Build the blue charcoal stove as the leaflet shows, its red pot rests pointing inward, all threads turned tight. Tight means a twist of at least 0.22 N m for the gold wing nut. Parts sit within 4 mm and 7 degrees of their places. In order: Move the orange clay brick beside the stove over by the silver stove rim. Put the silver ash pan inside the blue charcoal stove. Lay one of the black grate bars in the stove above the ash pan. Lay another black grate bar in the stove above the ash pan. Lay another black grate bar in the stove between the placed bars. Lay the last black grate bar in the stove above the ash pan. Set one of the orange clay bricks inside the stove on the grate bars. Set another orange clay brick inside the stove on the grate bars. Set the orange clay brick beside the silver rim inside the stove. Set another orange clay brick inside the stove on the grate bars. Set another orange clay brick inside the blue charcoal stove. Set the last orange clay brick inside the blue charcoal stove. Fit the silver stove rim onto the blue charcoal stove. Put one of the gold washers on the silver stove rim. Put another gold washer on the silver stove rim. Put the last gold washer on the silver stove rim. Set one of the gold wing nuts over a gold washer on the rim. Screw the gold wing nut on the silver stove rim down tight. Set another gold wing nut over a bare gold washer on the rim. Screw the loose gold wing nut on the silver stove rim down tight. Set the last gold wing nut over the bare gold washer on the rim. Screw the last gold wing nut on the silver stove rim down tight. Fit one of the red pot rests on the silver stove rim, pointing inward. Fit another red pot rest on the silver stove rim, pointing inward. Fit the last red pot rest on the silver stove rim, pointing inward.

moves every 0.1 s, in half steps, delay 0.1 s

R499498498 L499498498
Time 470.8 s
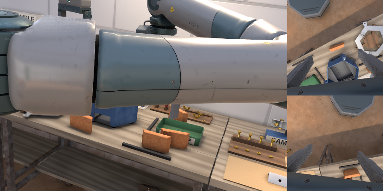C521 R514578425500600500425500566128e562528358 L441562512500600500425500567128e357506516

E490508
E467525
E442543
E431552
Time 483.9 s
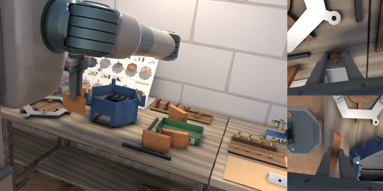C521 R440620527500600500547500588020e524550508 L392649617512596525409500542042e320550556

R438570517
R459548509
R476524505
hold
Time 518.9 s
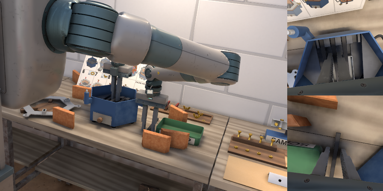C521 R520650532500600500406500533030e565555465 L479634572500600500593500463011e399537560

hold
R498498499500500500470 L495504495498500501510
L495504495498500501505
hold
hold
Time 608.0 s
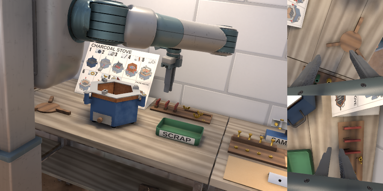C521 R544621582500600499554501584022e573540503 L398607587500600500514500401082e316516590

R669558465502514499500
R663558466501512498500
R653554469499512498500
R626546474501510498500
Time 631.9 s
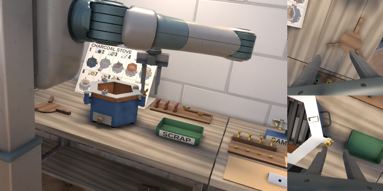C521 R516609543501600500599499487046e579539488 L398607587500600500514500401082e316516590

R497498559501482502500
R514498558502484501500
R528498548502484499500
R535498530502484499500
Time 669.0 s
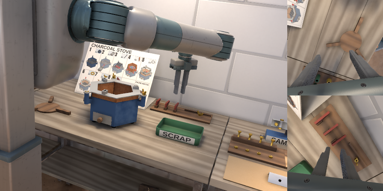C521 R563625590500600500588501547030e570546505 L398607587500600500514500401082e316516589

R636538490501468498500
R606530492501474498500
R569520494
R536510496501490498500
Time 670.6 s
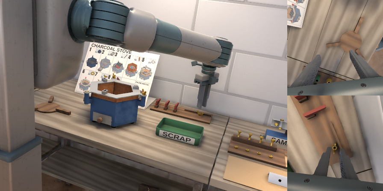C521 R587638587500600500578500563025e569551505 L398607587500600500514500401082e316516589

R497534497
R499518498
hold
hold
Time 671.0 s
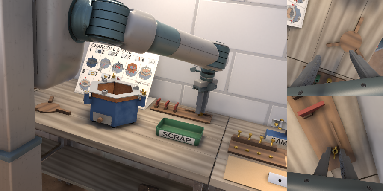C521 R586645587500600500578500562025e568555506 L398607587500600500514500401082e316516589

hold
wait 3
R495496497
hold
hold
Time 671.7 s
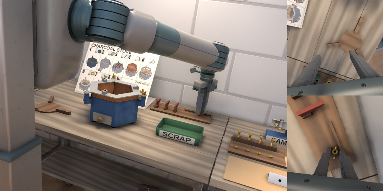C521 R586646587500600500578500562025e568555506 L398607587500600500514500401082e316516589

hold
R499498498
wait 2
R498498499500500500475
hold
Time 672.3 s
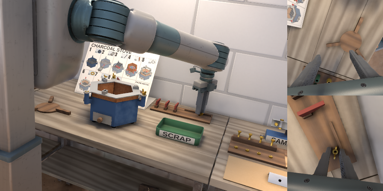C521 R586646587500600500578500562007e568555506 L398607587500600500514500401082e316516589

hold
hold
R499494498
R497474497
R494450491502498499500
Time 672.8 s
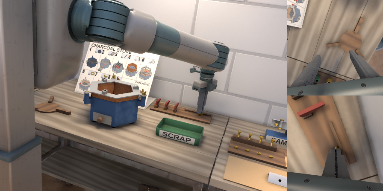C521 R586646587500600500578500562003e568555506 L398607587500600500514500401082e316516589

R477434475502492499500
R457430456500482500500
R429436428500472500500
R404442404499462502500
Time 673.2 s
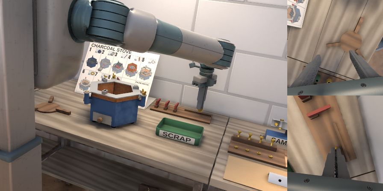C521 R583638584501600501576499565003e572551501 L398607587500600500514500401082e316516589

R387444388499456502500
R378446378499452502500e540466409
R375448374499450502500
R372450373499450502500
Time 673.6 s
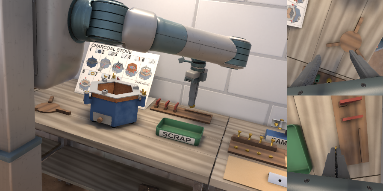C521 R568629569501600501560498580003e579546485 L398607587500600500514500401082e316516589

R372450371497450503500
R372450373497450503500
R372450373496448501500
R372450379498448501500
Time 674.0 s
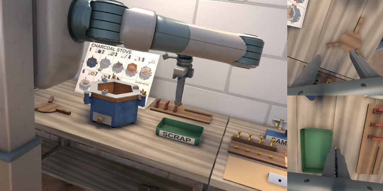C521 R546620548501600501534499594003e584541471 L398607587500600500514500401082e316516590

R366450404498450501500
R360450432499452502500e492488546
R347452464497452503500e476488602
R335452488496452501500
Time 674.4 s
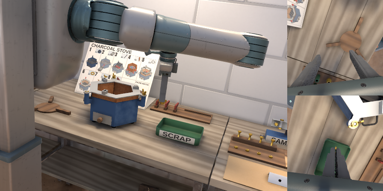C521 R528614534501600501511499599003e584540470 L398607587500600500514500401082e316516590

R326450501498450501500
R324450506498450501500
R324452508500448500500
R324454506498448501500e389484689
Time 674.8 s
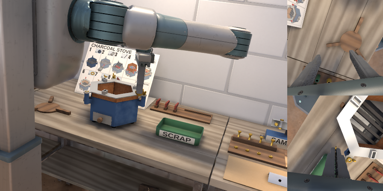C521 R503606534501600500485500599003e577538494 L398607587500600500514500401082e316516590

R324454506499450502500e367476683
R324454508501450502500e356468672
R332458508501452502500
R346460506501456502500
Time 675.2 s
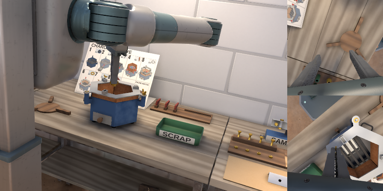C521 R475599536501600500458500591003e558535524 L398607587500600500514500401082e316516590

R377468504501466502500
R409476500501474502500
R448486498
hold
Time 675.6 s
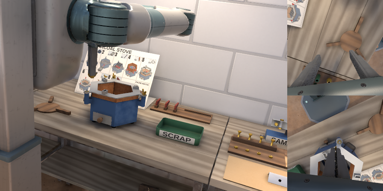C521 R454594538501600500440500580003e538531542 L397607587500600500514500401082e316516589

R493496498
R498498499500498500500
hold
R499498498
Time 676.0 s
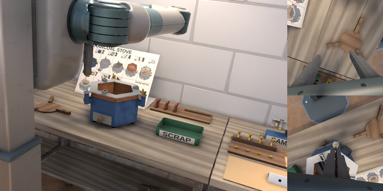C521 R451593538500600500438500578003e534531544 L398607587500600500514500401082e316516589

R501500498
R501516498
R502534499
R500552500
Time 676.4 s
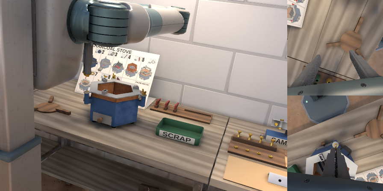C521 R450594538500600500437500578003e534531544 L397607587500600500514500401082e316516589

R501562502
R501562502
R500554500
R500536500
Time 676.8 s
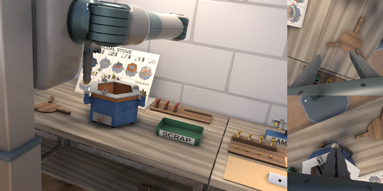C521 R450602538500600500437500578003e534538544 L398607587500600500514500401082e316516589

hold
hold
hold
hold
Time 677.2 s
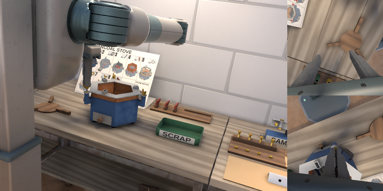C521 R450607539500600500437500578003e534542543 L398607587500600500514500401082e316516589

hold
hold
R503500497
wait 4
R501500496
R500504494
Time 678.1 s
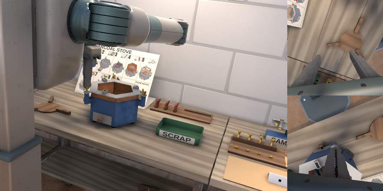C521 R450607539500600500437500578003e534542543 L397607587500600500514500401082e316516589

R498508494
R499510496500506500500
R499508498500546500500
R501504498500590500500
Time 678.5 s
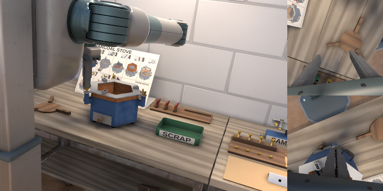C521 R450609538500600500439500579003e534543543 L398607587500600500514500401082e316516589

R501502496502626499500
R501502496500644500500e502524493
R501502496500652500500
R503502495500654500500
